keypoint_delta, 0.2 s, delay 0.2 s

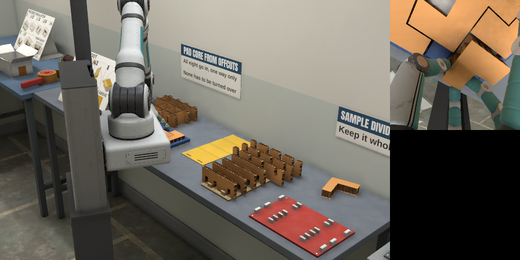R -207 912 1972, 0 100 0, 35 0 -94, 33, tips 0 -24 147, 107 -35 134, 15 21 146, -15 20 147, -106 -35 134. Base. Camera 976, 0 41 91, 100 0 0

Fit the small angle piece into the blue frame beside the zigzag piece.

R500514501501501495499500504t500501500i500500500m499499500r501499500l500500500 B500500500
